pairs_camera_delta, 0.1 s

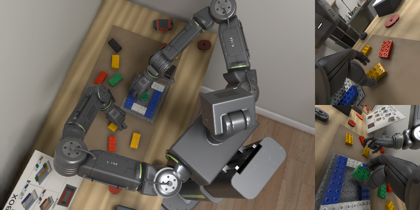R -67 -49 1326, -10 27 96, -76 60 -25, 27, tips 13 18 105, 21 58 105, 5 58 105, -8 36 47, -18 35 43. L -177 76 1313, -9 27 96, -79 -61 10, 50, tips 13 -8 105, 20 -71 105, 5 -71 105, -8 -34 56, -18 -33 50. Base. Camera 1346, 10 -27 -96

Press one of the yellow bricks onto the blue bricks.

R: position x=+8 y=+27 z=-7 rotation rx=+0.7 ry=-3.4 rz=-12.0 grip=-15 thumb thumb_x=+1 thumb_y=+16 thumb_z=-3 index index_x=-2 index_y=-7 index_z=-1 middle middle_x=+0 middle_y=-8 middle_z=-2 ring ring_x=+0 ring_y=+0 ring_z=+0 little little_x=+0 little_y=+0 little_z=+0 | L: position x=+0 y=+0 z=+0 grip=-1 thumb thumb_x=+0 thumb_y=+0 thumb_z=+0 index index_x=+0 index_y=+0 index_z=+0 middle middle_x=+0 middle_y=+0 middle_z=+0 ring ring_x=+0 ring_y=+0 ring_z=-1 little little_x=+1 little_y=+0 little_z=+0 | base forward=+0 left=+0 turn_left=+0.0
